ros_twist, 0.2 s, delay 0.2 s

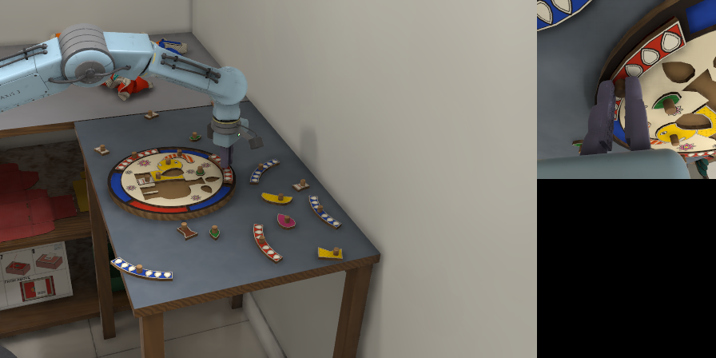R 742 -25 45, 0 -1 -100, -74 -67 1, 11. Base. Camera 292 -1278 831, 35 77 -53, 92 -38 6

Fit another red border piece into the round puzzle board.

twist: {linear: {x: 0.000, y: 0.000, z: -0.009}, angular: {x: 0.00, y: 0.00, z: 0.00}}
gripper: {position: 0.000}
cmd_vel: {linear: {x: 0.000, y: 0.000}, angular: {z: 0.00}}
